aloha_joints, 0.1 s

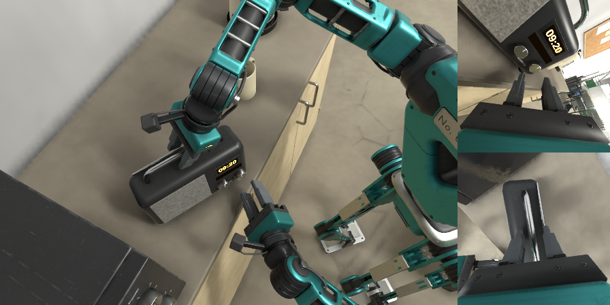R joints -58 144 68 92 -90 76 36, 567 -201 183, 45 -11 -89, 25 -94 25, 36. L joints 41 17 -52 94 -85 45 -4, 442 -124 56, 3 -98 -21, -68 -18 71, 34. Torso joints 166. Camera 514 155 723, -7 -51 -86, -95 29 -10
[0.720, 0.300, -0.903, 1.645, -1.483, 0.784, -0.069, 0.36, -1.014, 2.507, 1.183, 1.605, -1.575, 1.327, 0.625, 0.39, 0.166]

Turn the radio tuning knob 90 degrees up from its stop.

[0.720, 0.300, -0.902, 1.645, -1.483, 0.784, -0.069, 0.36, -1.013, 2.507, 1.183, 1.605, -1.574, 1.328, 0.625, 0.00, 0.166]
